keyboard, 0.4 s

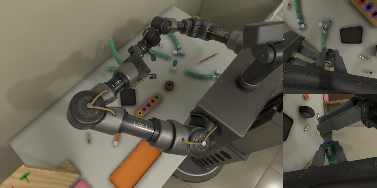R -96 849 526, -67 32 -68, -9 -93 -34, 26. L -54 856 487, -11 90 42, -36 36 -86, 19. Base. Camera 1076, -1 91 41, 100 1 0

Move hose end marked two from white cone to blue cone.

R> a11 r4 w13 x26 L> x19
